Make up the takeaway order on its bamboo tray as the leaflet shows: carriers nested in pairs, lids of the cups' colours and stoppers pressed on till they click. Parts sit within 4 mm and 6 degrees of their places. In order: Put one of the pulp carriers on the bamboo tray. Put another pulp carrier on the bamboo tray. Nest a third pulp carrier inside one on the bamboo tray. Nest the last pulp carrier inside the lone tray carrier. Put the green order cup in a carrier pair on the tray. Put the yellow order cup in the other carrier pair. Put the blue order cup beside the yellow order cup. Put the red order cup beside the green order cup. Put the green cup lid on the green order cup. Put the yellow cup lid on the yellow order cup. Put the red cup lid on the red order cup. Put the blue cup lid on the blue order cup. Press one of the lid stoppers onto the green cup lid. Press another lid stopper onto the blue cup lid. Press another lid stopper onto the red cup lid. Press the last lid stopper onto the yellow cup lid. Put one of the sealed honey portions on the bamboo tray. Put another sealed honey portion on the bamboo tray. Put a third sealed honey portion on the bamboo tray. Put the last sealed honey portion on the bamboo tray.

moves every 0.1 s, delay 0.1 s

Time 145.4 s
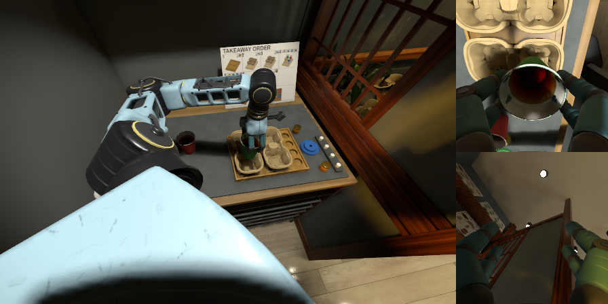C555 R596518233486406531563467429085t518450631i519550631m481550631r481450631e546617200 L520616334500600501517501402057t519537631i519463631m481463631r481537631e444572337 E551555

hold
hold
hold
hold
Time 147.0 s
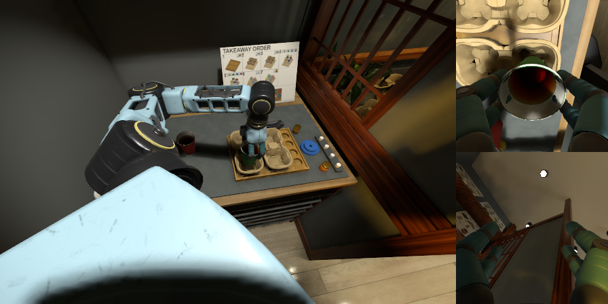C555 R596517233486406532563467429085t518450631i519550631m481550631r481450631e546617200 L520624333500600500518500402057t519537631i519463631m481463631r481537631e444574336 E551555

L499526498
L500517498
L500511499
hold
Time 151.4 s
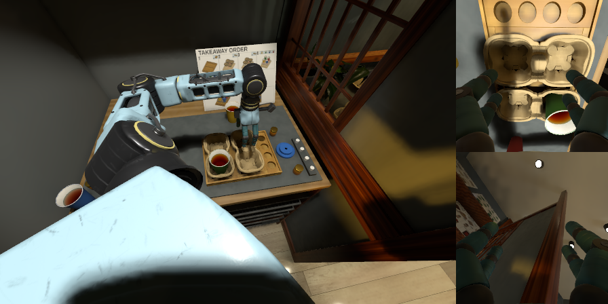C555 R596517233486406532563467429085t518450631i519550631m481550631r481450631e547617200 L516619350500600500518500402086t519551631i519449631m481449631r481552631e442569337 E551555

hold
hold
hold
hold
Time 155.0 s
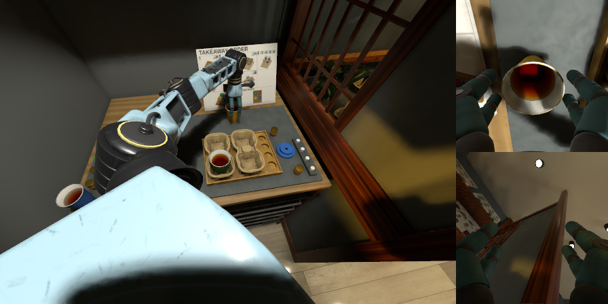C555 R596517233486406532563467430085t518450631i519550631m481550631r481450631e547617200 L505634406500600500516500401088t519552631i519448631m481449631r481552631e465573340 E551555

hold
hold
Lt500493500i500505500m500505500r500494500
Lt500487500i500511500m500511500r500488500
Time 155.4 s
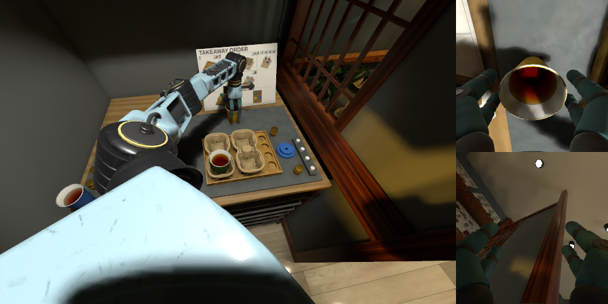C555 R596517233486406532563467430085t518450631i519550631m481550631r481450631e546617200 L505635406500600501516501401086t519551631i519448631m481449631r481552631e465574340 E551555

Lt500487500i500511500
Lt500488500i500511500m500511500r500489500
Lt500488500i500511500m500511500r500489500
L499499499t500501500i500511500m500511500r500488500
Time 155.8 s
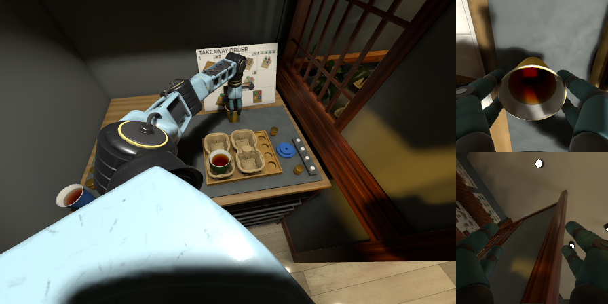C555 R596517233486406532563467430085t518450631i519550631m481550631r481450631e546617200 L505635406500600501516501401059t519536631i519461631m481460632r481539631e465574340 E551555

Lt500499500i500503500m500500499r500499500
Lt500495499i500506499m500506499r500494499
Lt500489498i500510498m500512498r500487498
Lt500486498i500516498m500518498r500481497
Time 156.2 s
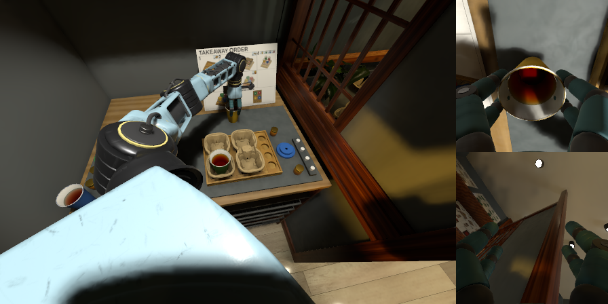C555 R596517233486406532563467430085t518450631i519550631m481550631r481450631e546617200 L505635406500600501516501401057t519536631i519463631m481461631r481538631e465574340 E551555

Lt500488499i500516498
hold
hold
hold
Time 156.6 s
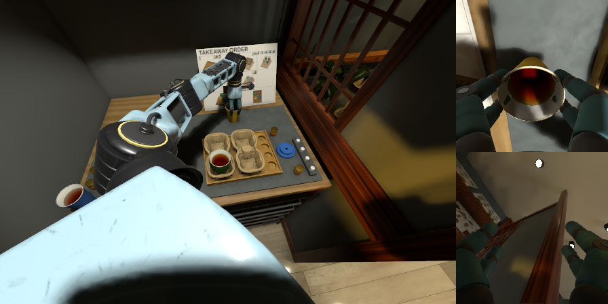C555 R596517233486406532563467430085t518450631i519550631m481550631r481450631e546617200 L505635406500600501516501401055t519534631i519463631m481462631r481537631e465574340 E551555

hold
L500498497
hold
hold
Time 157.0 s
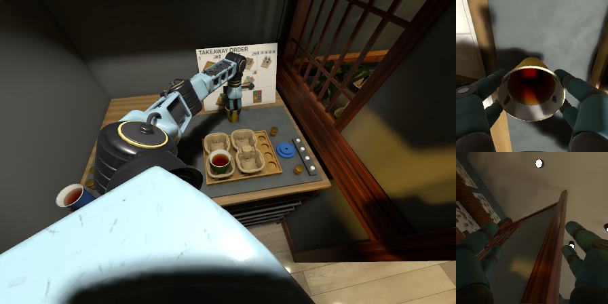C555 R596517233486406532563467430085t518450631i519550631m481550631r481450631e546617200 L505635406500600501516501401054t519534631i519463631m481461631r481537631e465574340 E551555

hold
hold
L499490498
L500482496
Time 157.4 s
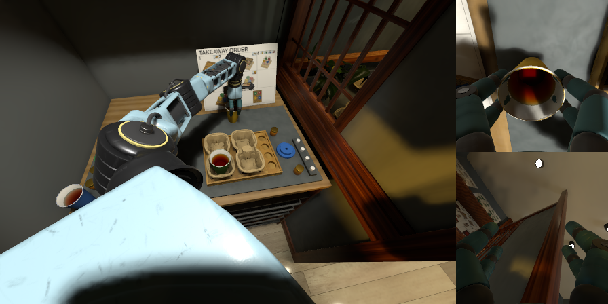C555 R596517233486406532563467430085t518450631i519550631m481550631r481450631e546617200 L505635406500600501516501401054t519534631i519463631m481461631r481537631e465574340 E551555

L502467489
L504455477e476489503
L509451458
L512456438499499500500
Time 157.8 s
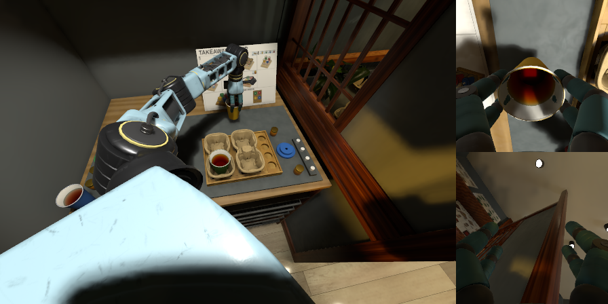C555 R596517233486406532563467430085t518450631i519550631m481550631r481450631e546617200 L506623400500600501516501401054t519534631i519463631m481461631r481537631e457571340 E551555

L515468422
L517478413
L518486409
L519490407
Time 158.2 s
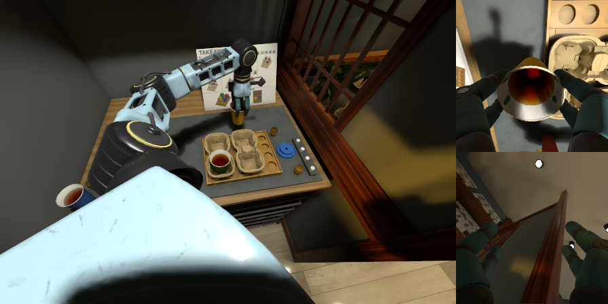C555 R596517233486406532563467429085t518450631i519550631m481550631r481450631e547617200 L512615376500600502517502401054t519534631i519463631m481461631r481537631e445570338 E551555

L519492406
L519493407498499500500e499504499
L517497414
L515502425
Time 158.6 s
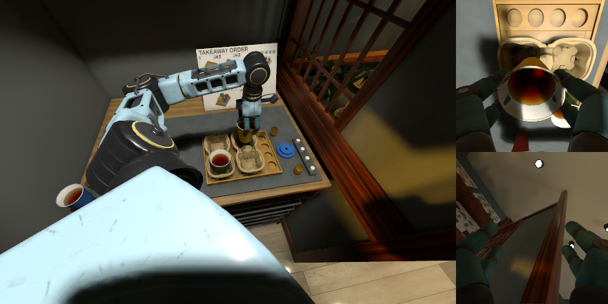C555 R596517233486406532563467429085t518450631i519550631m481550631r481450631e547617200 L518613351500600502518502402054t519534631i519463631m481461631r481537631e443570337 E551555

L511509445
L507512464
L503510480
hold
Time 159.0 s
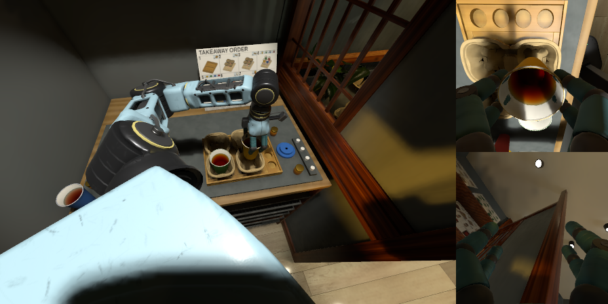C555 R596517233486406532563467430085t518450631i519550631m481550631r481450631e547617200 L521616334500600501518501402054t519534631i519463631m481461631r481537631e446574337 E551555

hold
L500500498
hold
hold
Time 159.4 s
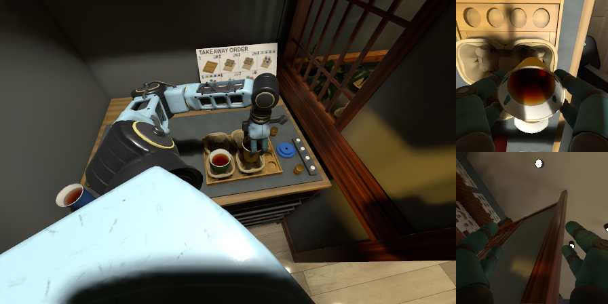C555 R596517233486406532563467430085t518450631i519550631m481550631r481450631e547617200 L521617333500600500518500402054t519534631i519463631m481461631r481537631e446574337 E551555

hold
hold
L500499499
L500500499
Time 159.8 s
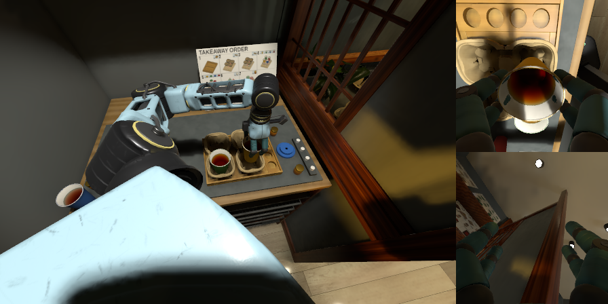C555 R596517233486406532563467430085t518450631i519550631m481550631r481450631e547617200 L521617333500600500518500402054t519534631i519463631m481461631r481537631e446574337 E551555

hold
hold
hold
L499504499
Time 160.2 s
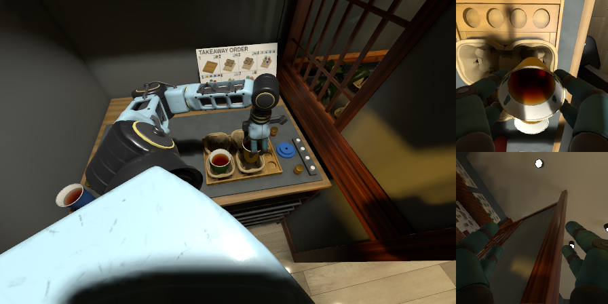C555 R596517233486406532563467430085t518450631i519550631m481550631r481450631e547617200 L522617333500600500518500402054t519534631i519463631m481461631r481537631e446574337 E551555

L498512498
L498524498
L498533498
L499532499
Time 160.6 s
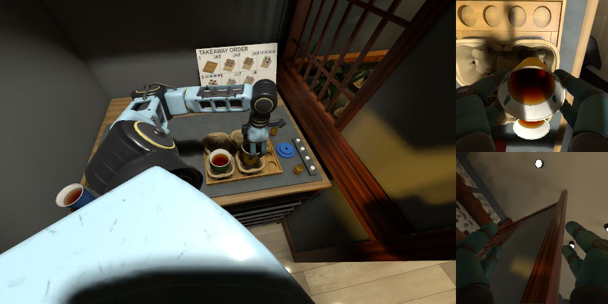C555 R596517233486406532563467430085t518450631i519550631m481550631r481450631e547617200 L521623333500600500518500402054t519534631i519463631m481461631r481537631e445576336 E551555

L499527499
L499518499
L500511499t499490498i501516498m501518498r501483498
Li501516498m501518498r501483498
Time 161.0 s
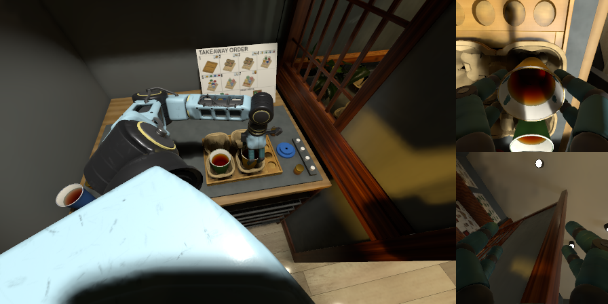C555 R596517233486406532563467430085t518450631i519550631m481550631r481450631e547617200 L521631333500600500518500402054t519534631i519463631m481461631r481537631e445578335 E551555

L500502498t499492499i501512499m501513499r501487499
Lt500497500i500504500m500505500r500496500
Lt500501500i500499500m500499500r500501500
Lt500503500i500497500m500497500r500503500
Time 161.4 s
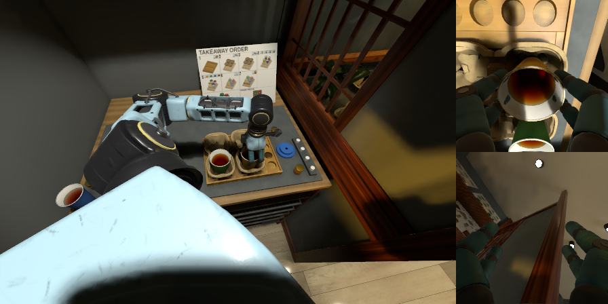C555 R596517233486406532563467430085t518450631i519550631m481550631r481450631e547617200 L521632333500600500518500402056t519535631i519462631m481460631r481538631e445578335 E551555

Lt500505500i500495500m500495500r500505500
Lt500517500i500484500m500485500r500515500
Lt500519500i500486500m500487500
Lt500511500i500491500m500493500r500508500
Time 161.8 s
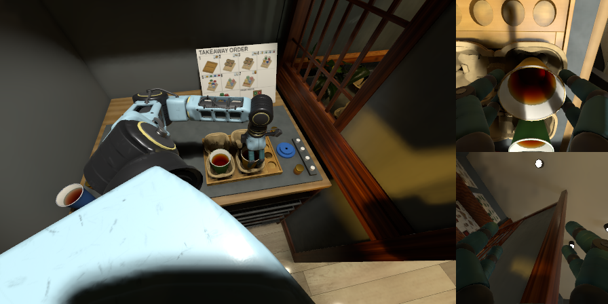C555 R596517233486406532563467430085t518450631i519550631m481550631r481450631e547617200 L521632333500600500518500402082t519550631i519451632m481449631r481549632e445578335 E551555

Lt500502500
Lm500502500
hold
hold
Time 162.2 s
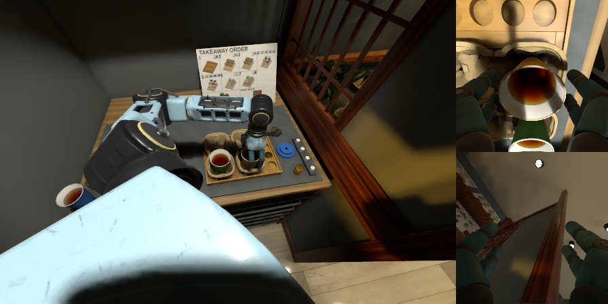C555 R596517233486406532563467430085t518450631i519550631m481550631r481450631e547617200 L521632333500600500518500402087t519552631i519448631m481449631r481551632e445578335 E551555

hold
hold
L499494499
L499488499
